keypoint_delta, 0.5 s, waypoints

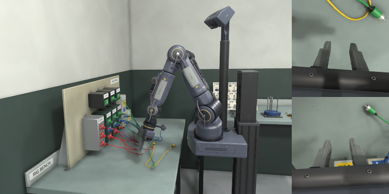R 37 412 1960, -20 98 4, -19 0 -98, 34. L -33 494 1241, -31 95 -9, 29 1 -96, 34. Base. Camera 574, 0 16 99, 100 2 0

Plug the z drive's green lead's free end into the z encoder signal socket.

R500500500 L526507505566498474502499422
